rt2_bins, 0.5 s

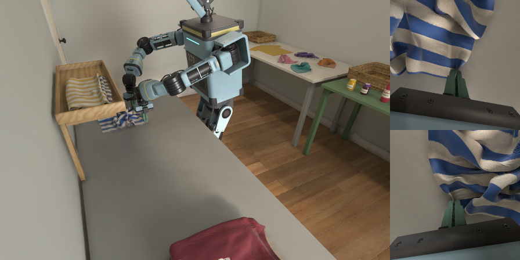R 462 -234 814, -1 0 -100, 95 31 -1, 2. L 437 -23 814, -1 -1 -100, -100 -4 1, 2. Base. Camera 715 1285 1611, -36 -75 -56, -90 44 0

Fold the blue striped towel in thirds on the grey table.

0 116 128 145 128 127 118 253 119 134 145 129 126 125 253 128 128 128
